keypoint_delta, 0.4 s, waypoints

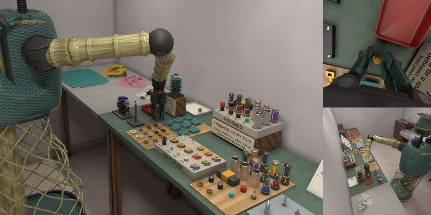R -2 799 1810, -1 100 0, 84 1 55, 32. Base. Camera 819, 1 38 92, 100 -2 0

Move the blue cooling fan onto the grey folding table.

R479405506502501500500501502 B500500500
